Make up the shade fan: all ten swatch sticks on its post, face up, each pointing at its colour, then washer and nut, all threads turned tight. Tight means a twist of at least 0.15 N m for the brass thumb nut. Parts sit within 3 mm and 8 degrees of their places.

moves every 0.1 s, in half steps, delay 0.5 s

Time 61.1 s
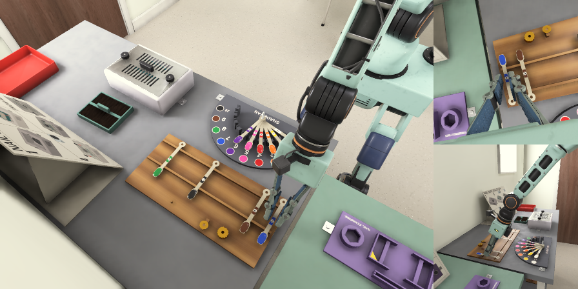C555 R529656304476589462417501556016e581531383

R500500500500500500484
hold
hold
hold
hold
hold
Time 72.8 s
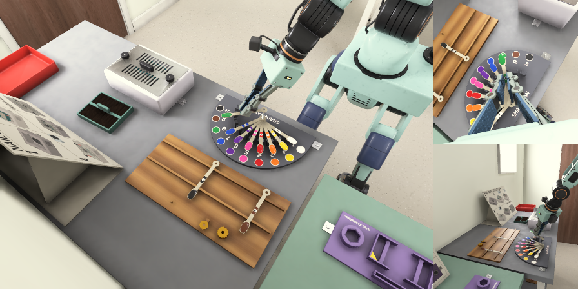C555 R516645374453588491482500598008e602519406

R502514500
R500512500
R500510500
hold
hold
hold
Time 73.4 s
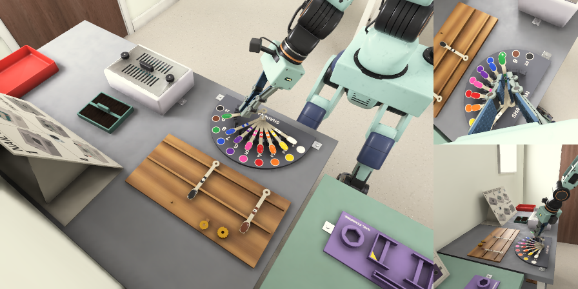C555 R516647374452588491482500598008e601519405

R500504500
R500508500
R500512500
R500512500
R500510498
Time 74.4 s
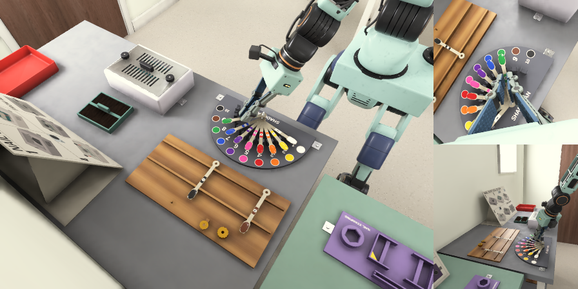C555 R516651374453588491482500598008e599520401

R500500500500500502508
R500500498500498500500
hold
R500500500
hold
hold
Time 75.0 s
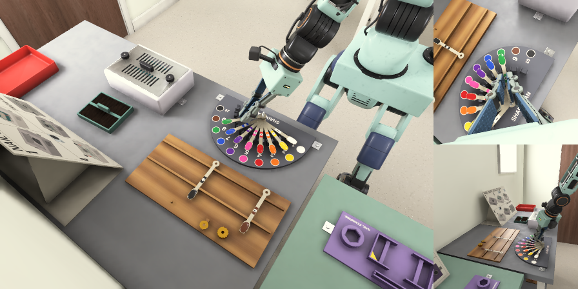C555 R516652374452587491482500598008e599520399

hold
R500486500
R501468494500498500500
R501450472500490500500
R503442442502480498500
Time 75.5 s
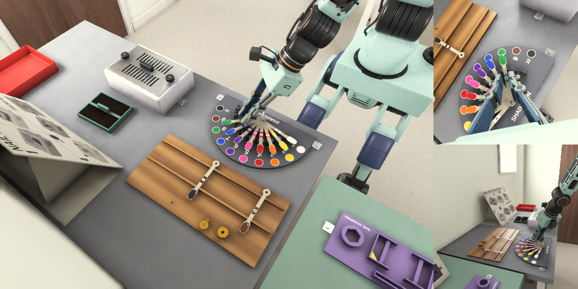C555 R516652374452587490481500598016e599520399

R505452412502470498500
R507468392500462498500
R506486384500458498500
R504494382500456498500
R504504380500454498500
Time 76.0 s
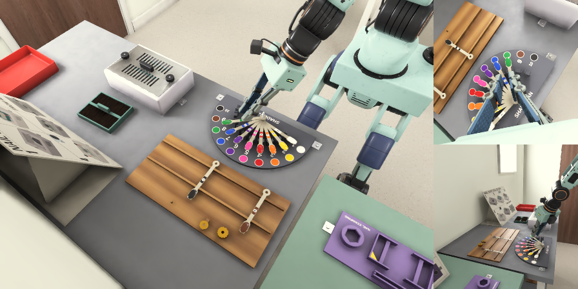C555 R516645371452587489478500598016e601519406

R506510382498456500500
R506520386498458500500
R505528394498460498500
R502538416498468498500
R501542440498478500500
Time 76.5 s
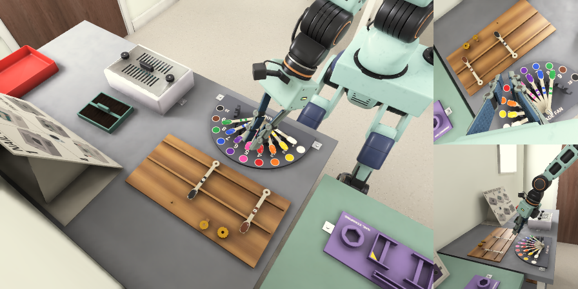C555 R518638340461588474443500582016e598520403

R500538468500488502500
R499528490
R500514500
R500504502498500500500
hold
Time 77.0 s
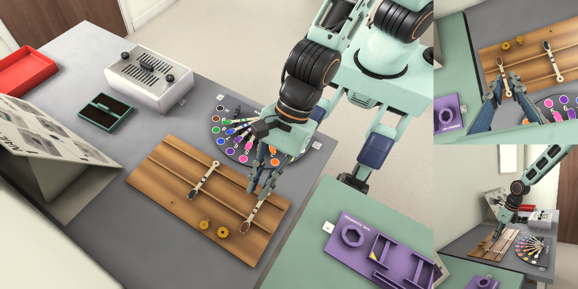C555 R519645313474589462419501558016e583526393

hold
R500510500
R500520500
R500528500
R500528500502500500500
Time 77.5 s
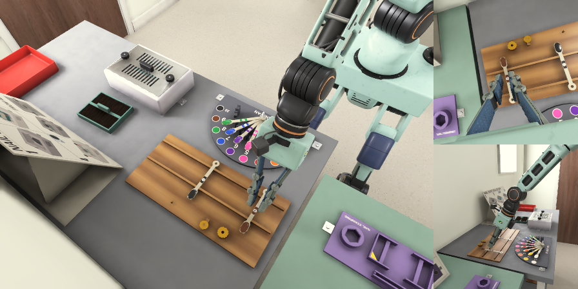C555 R519650310475589461417501555016e578529389

R500524500
R500516500500500500500
R500508500
hold
hold
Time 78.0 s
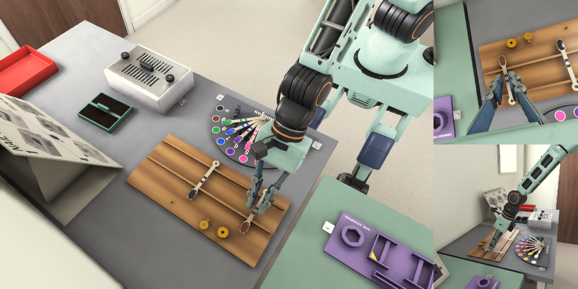C555 R519654311475589461417501555016e576531388

hold
R500500500500500500484
hold
hold
hold
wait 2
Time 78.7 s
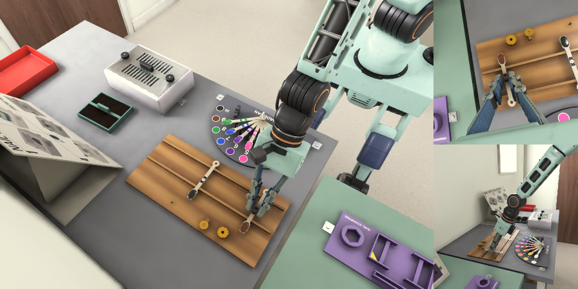C555 R519657310475589461417501555016e575532386

hold
hold
R500486502
R499470506500502500500
R499448522500510500500
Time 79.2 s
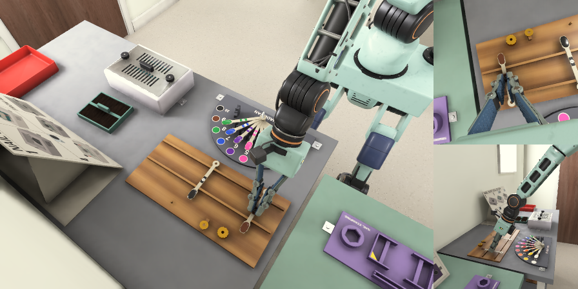C555 R519657310475589461417501555008e575532386

R499436544500522500500
R499440572500534500500
R497454590500542500500
R496466598500548500500
R496474604502550498500
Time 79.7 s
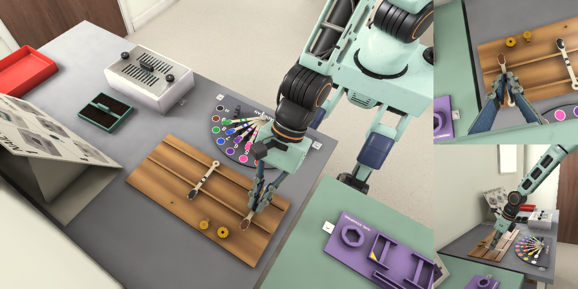C555 R519653312474589462418501557008e576531388

R495484606502552498500
R493490606502552500500
R494494604502552500500
R493498606502552500500
R492506604502550500500
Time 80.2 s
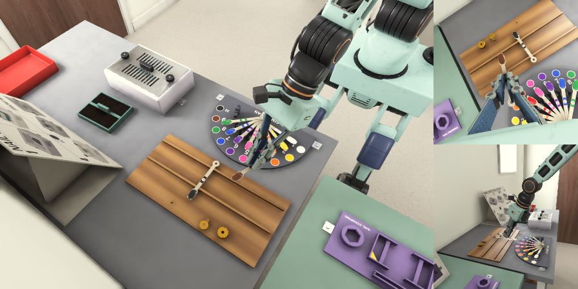C555 R518639333463589472443501582008e594522396

R492514600502548500500
R494524580502540500500
R495532558502528500500
R498532532502516500500
R499524512
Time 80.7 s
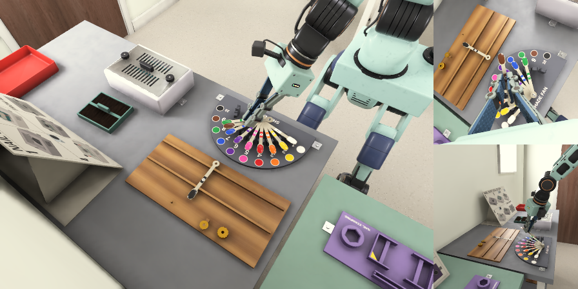C555 R517637362455589493486501599008e604519404

R500512502
hold
hold
hold
R500506498
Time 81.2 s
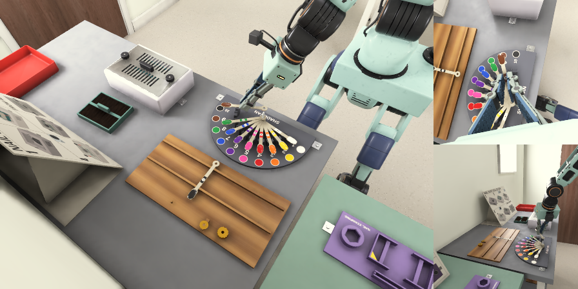C555 R516644378455589505513501599008e602519403

R500510498
R500512500e491502495
R502512500e491502495
R502512500e493504493
R500510500
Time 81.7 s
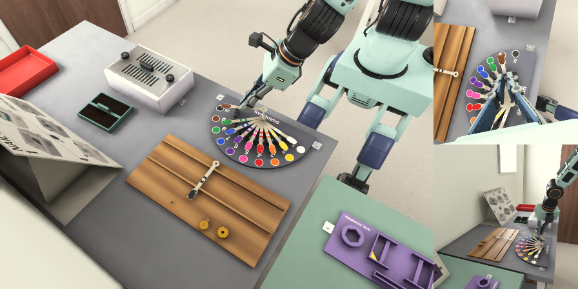C555 R516645378455589506513501599008e602519402

hold
hold
R500500500
hold
R500502500
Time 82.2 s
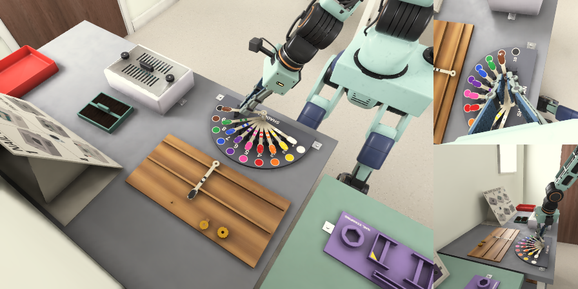C555 R516649378455589506513501599008e600520400

R500506500500502500500
R500512498
R500512498
R500508500502500500500
hold
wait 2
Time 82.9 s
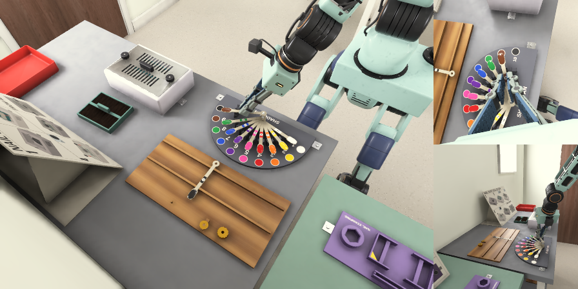C555 R516649378455589506514501599008e599520399

R500500500500500500510
R500500500500500500508
hold
hold
hold
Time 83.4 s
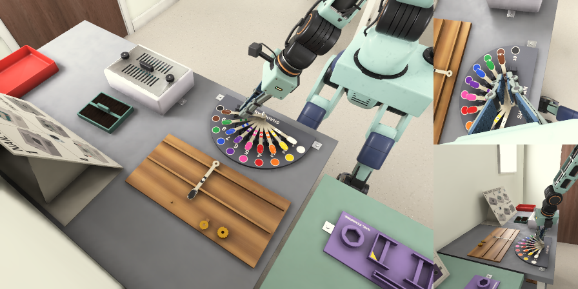C555 R516651378455589507514500599008e598521396

hold
R500486500
R498470496500496500500
R488452478500484500500
R477444457500472500500
R463452435500456500500
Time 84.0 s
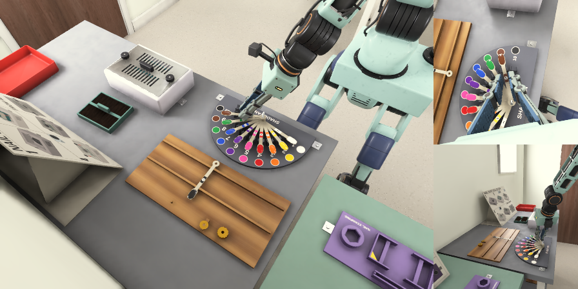C555 R516651378455589507514500599016e598521396

R455470420500444500500
R450488415500440500500
R449498417498440500500
R450506415496440500500
R448512413496438500500
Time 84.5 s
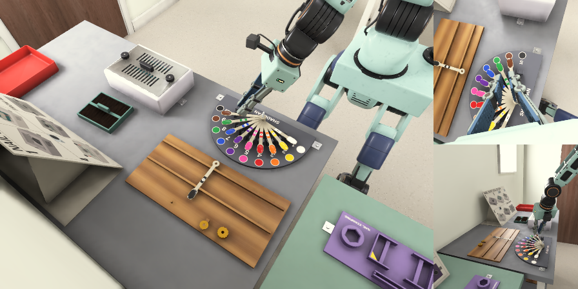C555 R514644374454589503506500600016e601519403

R450522413498440500500
R451530420498444500500
R462540433498454502500
R473546454500466502500
R487540474500482502500
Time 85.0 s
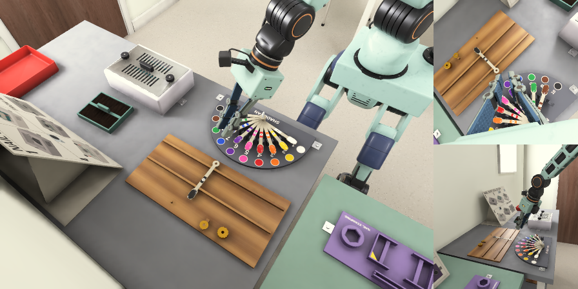C555 R500638351460589477452501588016e589522401

R495532491
R500516500498498502500
hold
hold
hold
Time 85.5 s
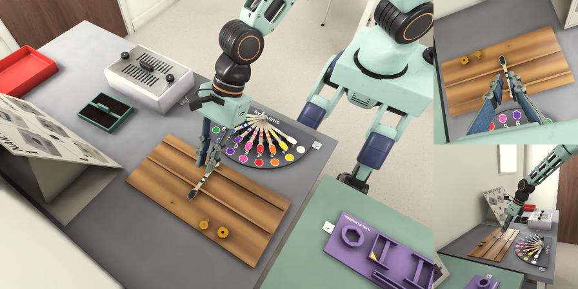C555 R489646332474589462419501558016e565533401

R500510500
R500518500
R500524500
R500524502500500502500
R500520502
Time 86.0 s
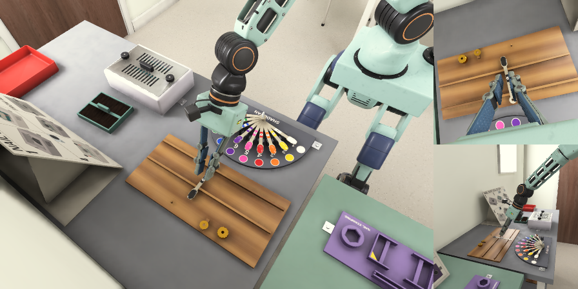C555 R489650331475588460417501555016e562536401

R500512500
R500506500
hold
hold
hold
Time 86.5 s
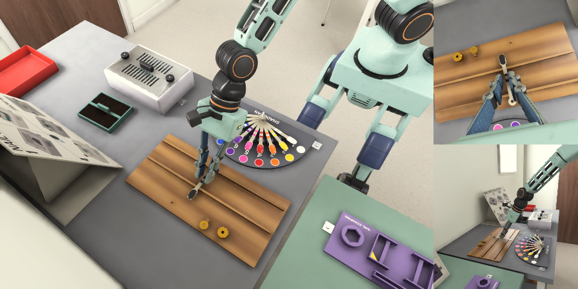C555 R488656331474588460417501555016e560538401

R500500500500500500484
hold
hold
hold
hold
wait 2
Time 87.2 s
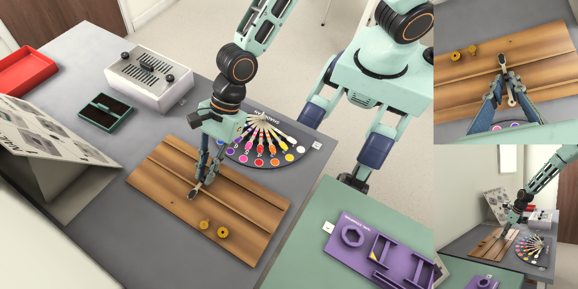C555 R488657331474588460417501555016e559538401

hold
R500486500
R502470502500502500500
R510448517500514500500
R522436535500528500500
R532438554500544500500
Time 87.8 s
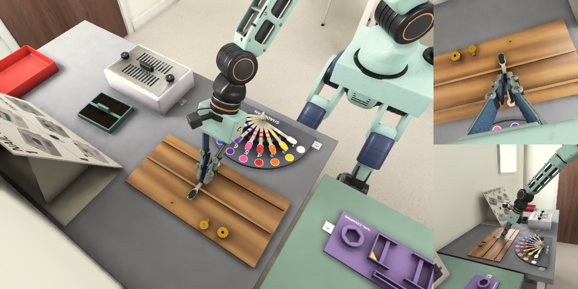C555 R488657331474588460417501555008e559538401

R540454567502554498500
R544466574502560498500
R545474578502564500500
R543484578502564500500
R543490578502566498500
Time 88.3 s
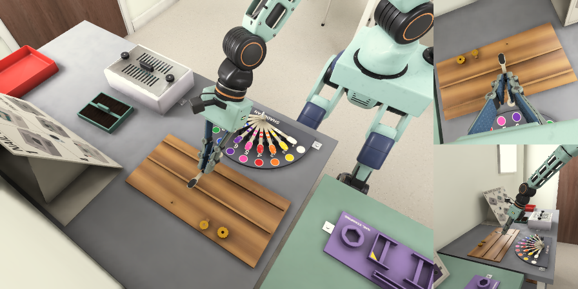C555 R491647335470588463423501564008e569531401

R543494580502566498500
R543500580502566500500
R541506577502564500500
R538514573504560498500
R531524562502550498500e499502490
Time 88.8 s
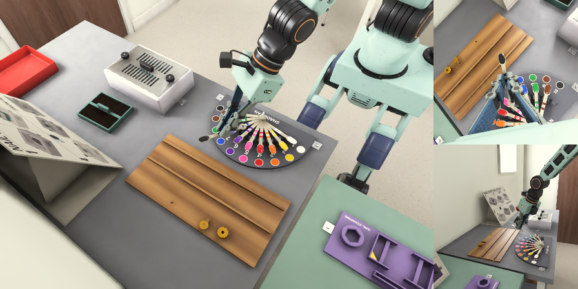C555 R502638354455588484467501595008e594522398

R523530545502538500500e492504481
R513530526502522500500
R505524509
R502514502
hold
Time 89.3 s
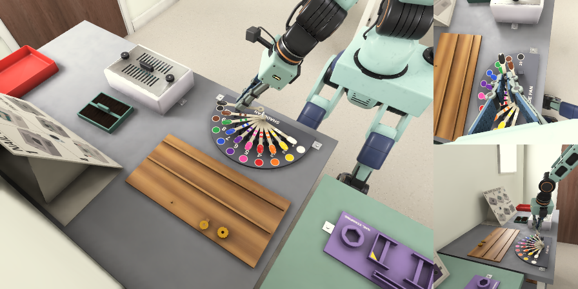C555 R514639375455589511525501597008e604520399

hold
hold
R500504500
R500508500
R500512500
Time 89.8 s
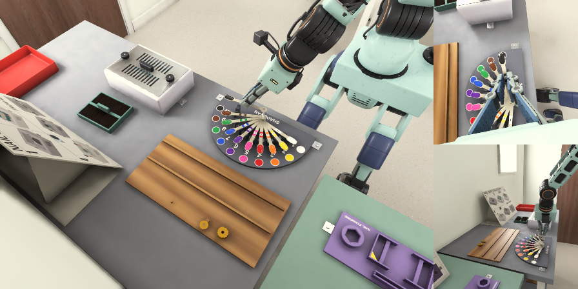C555 R517645381458588520542500591008e602521394

R500514500
R500512500
R500510500
hold
hold
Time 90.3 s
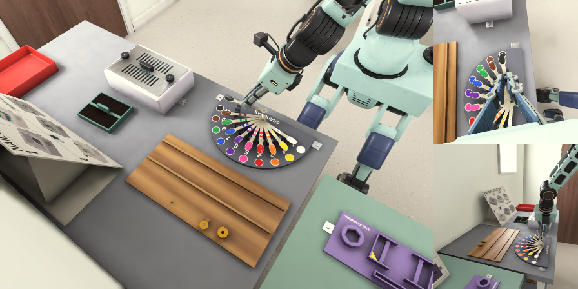C555 R517647381458589520542500591008e602521393

hold
R500504498
R500510498
R500510500
R500508500
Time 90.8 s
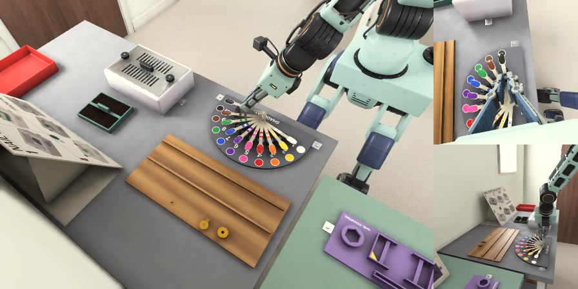C555 R517649381458589520542500591008e601522391

hold
hold
hold
R500500500500500500510
R500500500500500500508
hold
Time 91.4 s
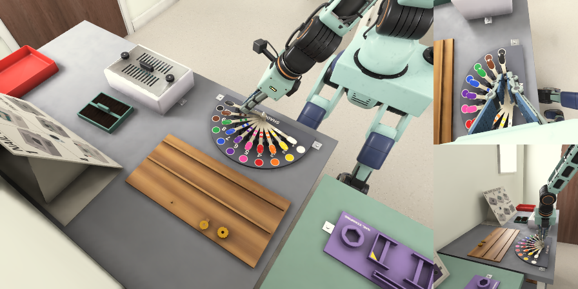C555 R517651381458589520542500591008e600523389

hold
hold
hold
R500484498500500500514
R498470496502494498500
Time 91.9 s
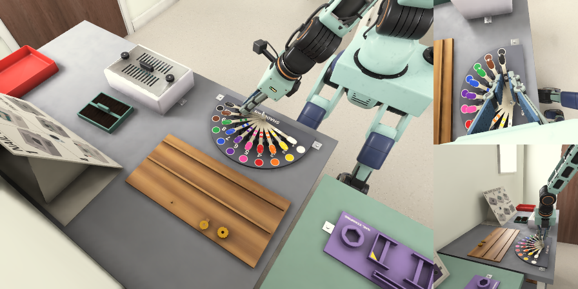C555 R517651381458589520542500591016e600523389

R494458481509474495500
R488456464517454494500
R484464452523438491500
R480476447527430491500
R480484445529428491500
R482488446529428493500
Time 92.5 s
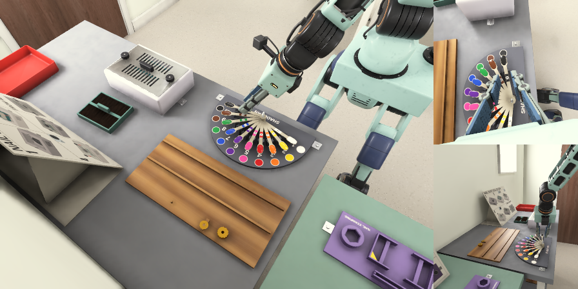C555 R517647380458589519538498592030e601522392

R480490445527428493500
R480492445527428493500
R481494443529426495500
R481498443529426495500
R480498445529428497500
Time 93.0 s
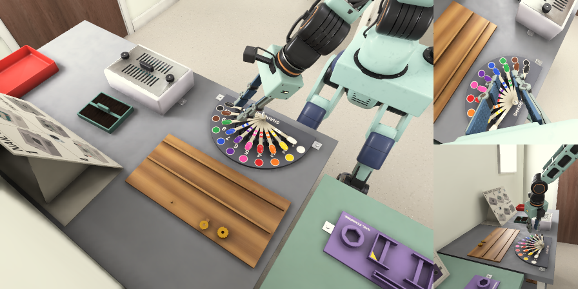C555 R512639367455588513478475594030e601521395

R480498445528426499500
R480500445528426499500
R480500445528426499500
R481502443528426501500
R481502443528426503500
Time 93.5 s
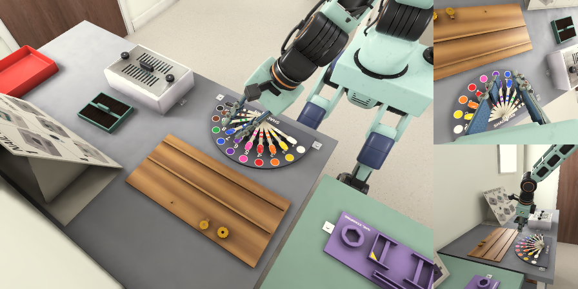C555 R507637351453588505425457551030e596523391

R480504445530426504500
R480506447530428506500
R480506445527428507500
R481508443527426507500
R480508445529426508500
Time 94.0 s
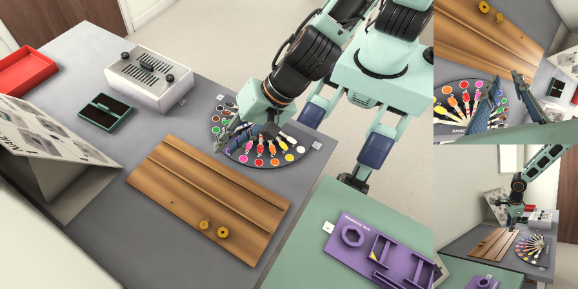C555 R502638336453588496414453479030e590525388

R480510445529428510500
R480510445529428510500
R480514445527428511500
R480518445527430511500
R482522449527434511500
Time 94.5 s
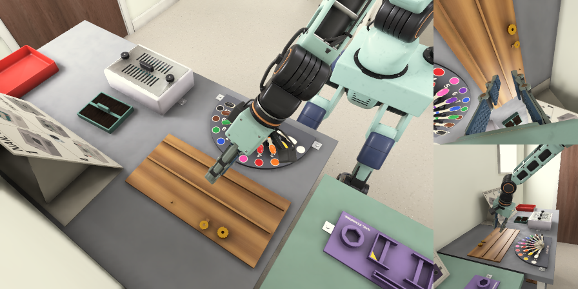C555 R497639321454588488453464420030e580530385

R485526456523442511500
R488530466515454510500
R494528481507474507500
R499524492504490502500
R500514496
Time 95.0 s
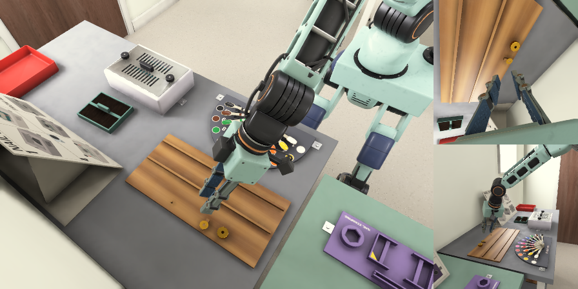C555 R492643306456588481517487402030e569537382

hold
hold
hold
hold
R500508502
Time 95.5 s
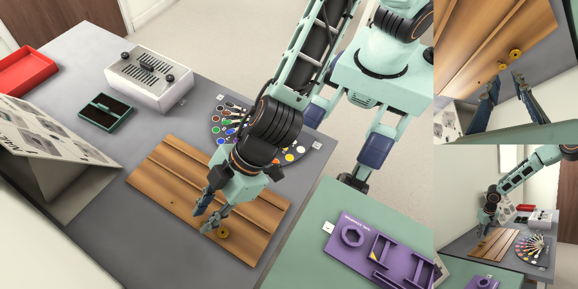C555 R490650300457587478544499410030e562544379

R500518502
R500526502
R500528500
R500522500
R500516500
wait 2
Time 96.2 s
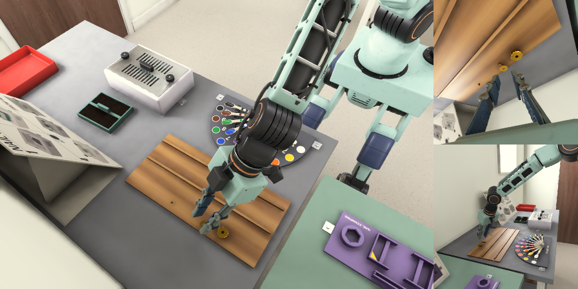C555 R489652301457587478544499410030e562545379

hold
R500500500500498500470
hold
hold
hold
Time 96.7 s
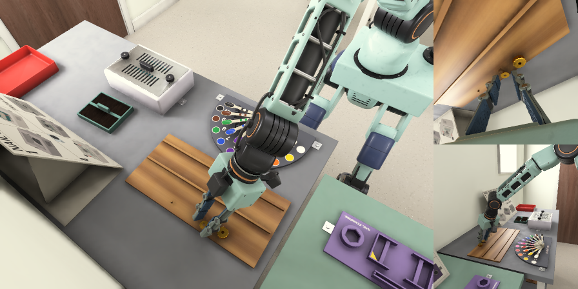C555 R489657301457587478544499410030e561547377

hold
hold
hold
hold
R500486500
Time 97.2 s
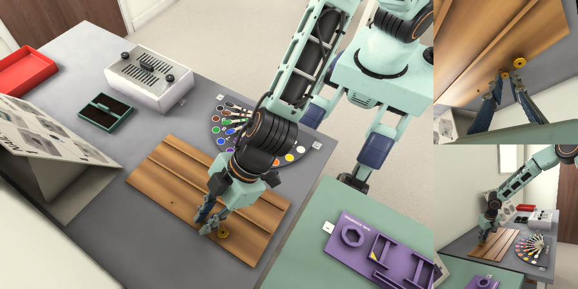C555 R489657301457587477545499411018e561547377

R503470504500504500500
R513450524500512500500
R525440545500520500500
R536442569500530500500
R546456584500538498500
R551468595502542498500
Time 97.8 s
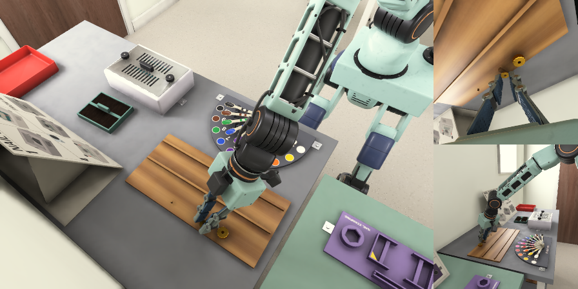C555 R489655301457587477545499410018e561546377

R551474597502544498500
R553482599502546500500
R553488599502544500500
R553492599502546498500
R551494599502546498500
